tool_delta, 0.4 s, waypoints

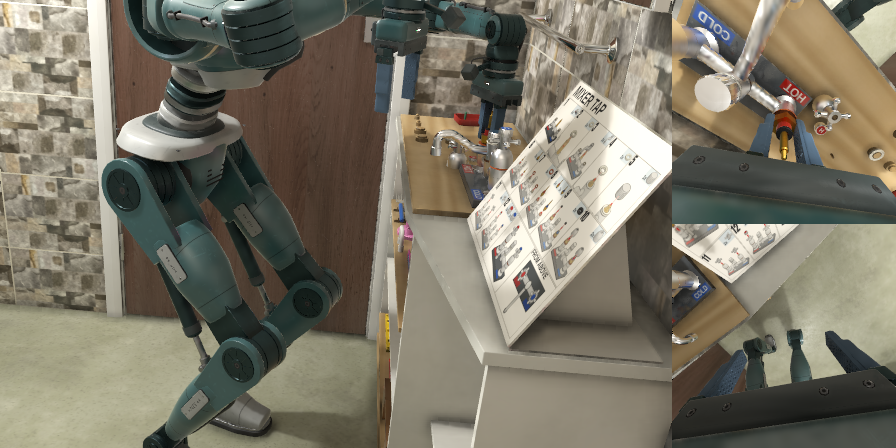R 111 235 1096, 0 100 0, -42 0 -91, 110. L 338 361 1387, 0 100 0, -39 0 92, 27. Base. Camera 1204, 3 38 92, 100 -7 0

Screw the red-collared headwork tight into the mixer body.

R500500500 L500500500501500479515 B500500500
